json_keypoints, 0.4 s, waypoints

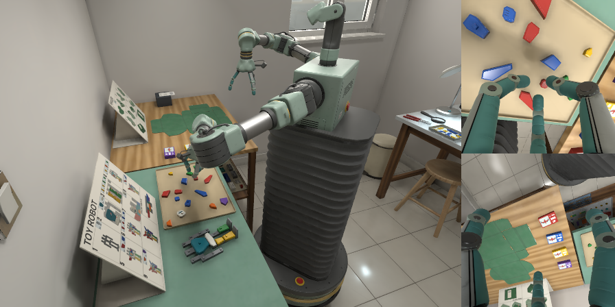R 441 -102 310, 0 0 -100, 0 100 0, 142, tips 0 -82 147, 71 41 147, -71 41 147. L 412 380 80, 27 7 -96, 93 23 28, 28, tips 0 22 146, 19 -11 147, -19 -11 146. Base. Camera -230 1049 748, 47 -70 -54, -83 -55 -1
{"right": {"points": [441.6, -101.5, 429.8, 441.2, -182.6, 309.9, 441.5, -20.5, 309.7], "thumb": [0.0, -81.8, 146.7], "index": [70.7, 40.8, 146.7], "middle": [-70.7, 40.8, 146.7]}, "left": {"points": [379.5, 371.6, 195.0, 434.8, 385.2, 86.6, 389.7, 374.1, 73.0], "thumb": [0.0, 22.0, 146.3], "index": [19.5, -11.2, 146.7], "middle": [-19.3, -10.9, 146.5]}, "base": [0.0, 0.0, 0.000]}

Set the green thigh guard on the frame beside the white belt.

{"right": {"points": [441.6, -101.3, 429.7, 441.1, -182.5, 309.8, 441.4, -20.4, 309.6]}, "left": {"points": [447.3, 332.9, 168.3, 513.7, 335.3, 65.5, 469.2, 333.3, 47.9], "thumb": [0.0, 22.1, 146.2], "middle": [-19.0, -10.5, 146.5]}}
